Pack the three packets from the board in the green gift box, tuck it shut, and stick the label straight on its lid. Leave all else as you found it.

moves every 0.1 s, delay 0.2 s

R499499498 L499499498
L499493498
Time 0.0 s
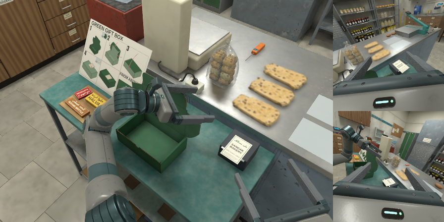C548 R561649335481513597597486521128e611713246 L532661402590534529531500405128e431706411

L499483499
L500474499
L500471498
L500475498
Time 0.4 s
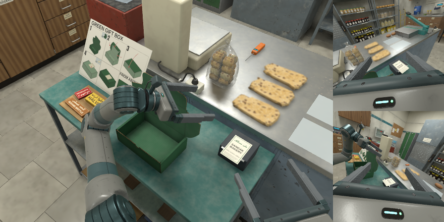C548 R561649334481513597597486521128e611713246 L532658402590534529531500405128e431704411

R500499499 L499485498
hold
hold
hold
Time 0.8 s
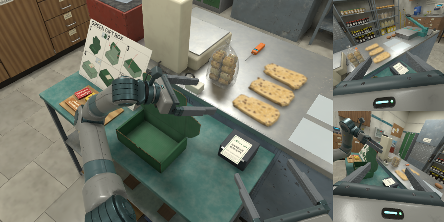C548 R561649334481513597597486521128e611713246 L532651402589534529531500405128e427693412

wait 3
L499498498
L499498497
hold
hold
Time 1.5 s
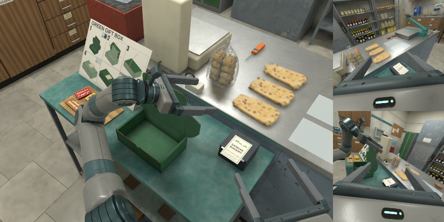C548 R561649335481513597597486521128e611713246 L532651402590534529531500405128e427693412

hold
hold
B497504502
B493510506
B487517510
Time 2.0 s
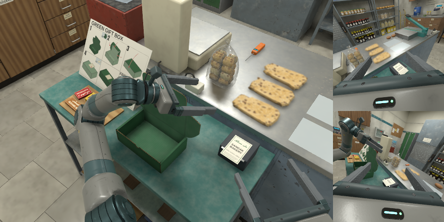C548 R561649335481513597597486521128e611713246 L532651402590534529531500405128e427692412

B482524515
B477531519
B472537522
B468542525
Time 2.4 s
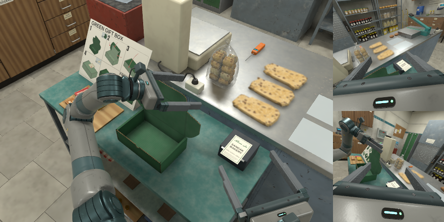C548 R549649342477513597596486524128e604712254 L517650408588534532534500406128e415693414

B464547528
B461551531
B459553532
B458555534
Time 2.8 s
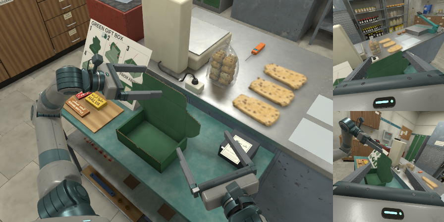C548 R520649357470513594594486532128e584712273 L484651420586534539541500409128e383693419

B456556535
L500498498 B456557535
B457556534
B458555533
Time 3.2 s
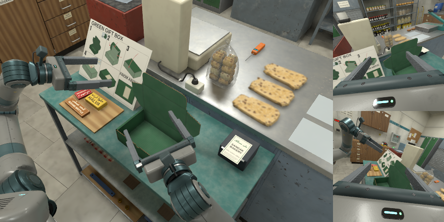C548 R482649374460513591590486541128e554712295 L439651433581534547550500414128e340693421

B460552531
B463548529
B466544527
B470539524
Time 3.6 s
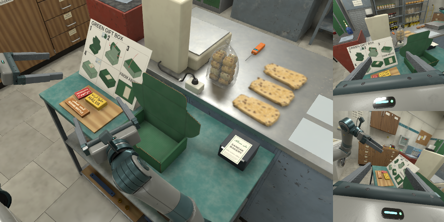C548 R444649386452513587586486549128e522713315 L395650441577534555558500419128e297692419

B475533520
B480527517
B485521513
B490514508
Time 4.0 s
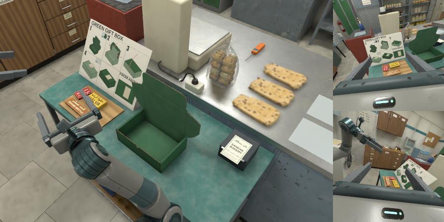C548 R416649392446513583582486555128e498713327 L365650443573534560564500423128e266692415

hold
hold
hold
hold
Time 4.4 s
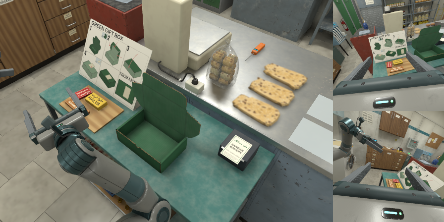C548 R408649393445513582581486557128e489713331 L355650444572534561565500424128e255692413

hold
hold
hold
hold
